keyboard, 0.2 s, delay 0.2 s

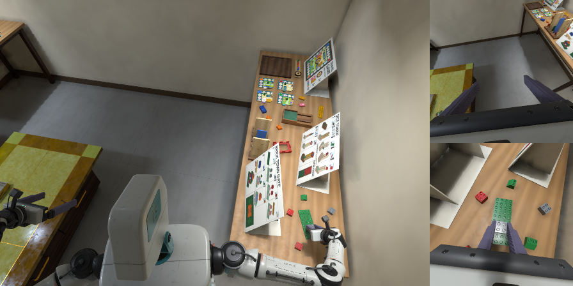R 513 1347 473, -4 85 53, 100 0 8, 30. L -607 940 438, 16 73 66, 97 -1 -22, 128. Base. Camera 1391, 0 80 61, 100 0 0

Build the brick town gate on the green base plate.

R> f6 x30
